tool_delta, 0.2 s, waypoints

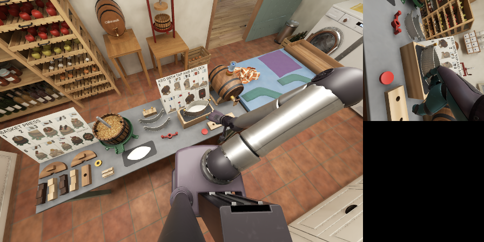R 222 755 387, 21 90 39, -87 -1 49, 51, tips 15 2 124, 15 92 126, 7 44 75, -10 40 66, -21 39 59. Base. Camera 912, 0 89 45, 100 0 0

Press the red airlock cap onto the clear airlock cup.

R560510521500502497501t500500500i500500500m500500500r500500500l500500500 B500500500
